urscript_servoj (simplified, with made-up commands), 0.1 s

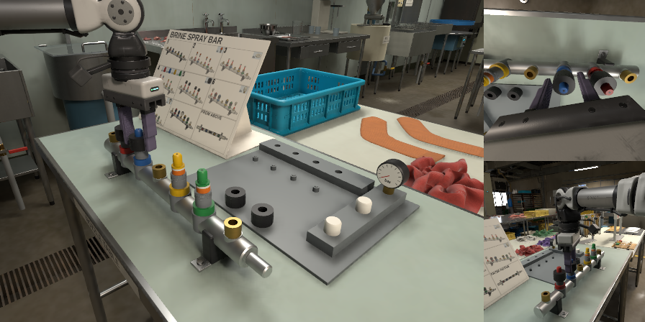R joints -90 92 87 127 86 91 138, 580 171 110, -1 0 -100, -9 100 0, 49. Torso joints 678. Base. Camera 262 -335 351, 70 56 -45, 63 -78 1
servoj([-1.5727, 1.6138, 1.5198, 2.2158, 1.4966, 1.5957, 2.4057])
rq_move(142)
set_torso([0.678])
set_base([0.000, 0.000, 0.0000])

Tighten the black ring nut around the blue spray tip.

servoj([-1.5771, 1.6303, 1.5281, 2.2151, 1.4848, 1.5738, 1.9227])
